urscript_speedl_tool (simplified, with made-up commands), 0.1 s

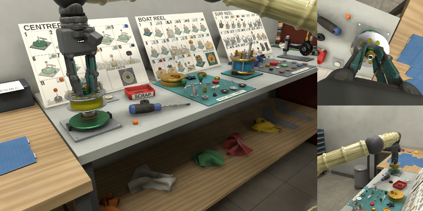R -202 193 600, 0 100 0, -80 0 -60, 27. Base. Camera 313, -1 39 92, 100 3 0

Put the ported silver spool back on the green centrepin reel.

speedl(in_tool([-0.002, 0.000, 0.038, 0.00, 0.00, 0.00]), a=5)
rq_move(255)
set_base([0.000, 0.000, 0.00])
